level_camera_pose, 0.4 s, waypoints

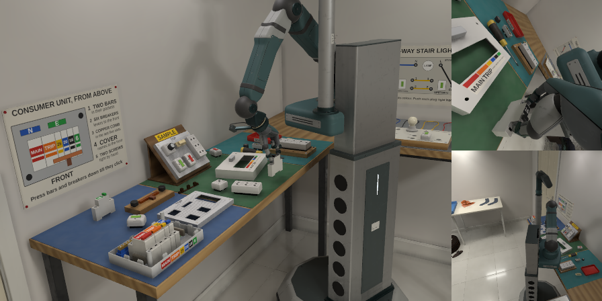R 148 498 1438, 22 96 -15, 57 0 82, 25, tips 15 18 124, 15 72 125, 7 44 64. Base. Camera 586, -2 31 95, 100 6 0
R537624609522596485557500582025t500500500i500500500m500500500 B500500500

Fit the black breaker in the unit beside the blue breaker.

R536598610522595479553506584010t502528493i504473491m500500499
